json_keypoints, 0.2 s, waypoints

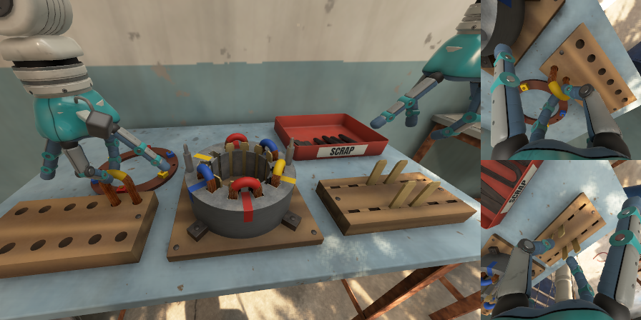R 436 -310 1003, 0 -1 -100, -99 -13 0, 30, tips 0 -22 123, 96 0 109, 0 21 123, -94 0 110. L 383 211 946, -1 0 -100, -99 -12 1, 7, tips 0 10 122, 87 0 116, 0 -11 123, -88 0 116. Base. Head 0 36. Camera 164 0 1128, 81 0 -58, 0 -100 0
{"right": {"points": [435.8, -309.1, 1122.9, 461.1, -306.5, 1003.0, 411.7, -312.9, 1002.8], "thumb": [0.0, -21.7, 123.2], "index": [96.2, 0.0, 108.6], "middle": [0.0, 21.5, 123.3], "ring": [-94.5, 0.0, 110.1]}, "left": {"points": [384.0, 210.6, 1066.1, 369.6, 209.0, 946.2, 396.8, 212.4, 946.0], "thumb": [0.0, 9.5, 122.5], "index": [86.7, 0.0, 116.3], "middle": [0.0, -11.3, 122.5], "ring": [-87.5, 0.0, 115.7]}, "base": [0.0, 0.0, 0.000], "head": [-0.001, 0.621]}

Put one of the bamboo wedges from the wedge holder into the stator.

{"right": {"points": [435.8, -309.2, 1122.8, 459.9, -306.8, 1002.9, 412.9, -312.8, 1002.7], "thumb": [0.0, -19.7, 123.2], "index": [96.3, 0.0, 108.9], "middle": [0.0, 19.5, 123.3], "ring": [-96.7, 0.0, 107.9]}, "left": {"points": [383.9, 210.4, 1066.8, 373.3, 209.3, 946.9, 393.1, 211.8, 946.8], "thumb": [0.0, -2.7, 114.9], "index": [84.7, 0.0, 117.1], "middle": [0.0, 8.7, 110.5], "ring": [-83.9, 0.0, 117.6]}}
